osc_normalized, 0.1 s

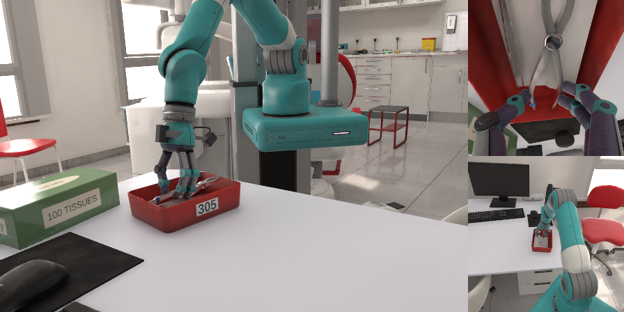R 453 -310 53, 25 -14 -96, 77 63 10, 33, tips 0 -25 122, 10 25 123, -10 20 122. Camera 1170 -277 293, -96 11 -25, 12 99 -4

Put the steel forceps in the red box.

[-0.002, 0.004, -0.054, 0.000, 0.000, 0.000, 0.65, 0.000, 0.000, 0.000, 0.000, 0.000, 0.000, 0.000, 0.000, 0.000]
